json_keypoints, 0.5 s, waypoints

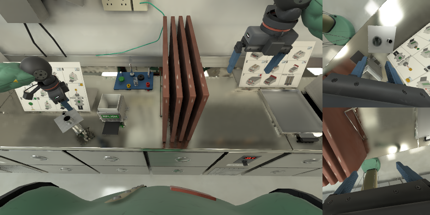R 507 -268 1346, 0 0 -100, 0 -100 0, 110. L 536 457 1098, 0 0 -100, 81 59 0, 52. Base. Camera 134 3 1650, 58 1 -82, 2 -100 0
{"right": {"points": [507.7, -267.7, 1466.2, 507.3, -202.7, 1346.3, 507.5, -332.7, 1346.2]}, "left": {"points": [535.3, 457.6, 1218.0, 565.2, 478.6, 1098.1, 506.5, 436.2, 1098.0]}, "base": [0.0, 0.0, 0.000]}

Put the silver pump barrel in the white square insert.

{"right": {"points": [508.2, -267.7, 1466.1, 507.8, -202.7, 1346.1, 508.0, -332.7, 1346.2]}, "left": {"points": [502.6, 491.5, 1197.6, 527.2, 518.0, 1077.6, 477.6, 465.3, 1077.6]}, "base": [-0.1, -0.2, 0.000]}
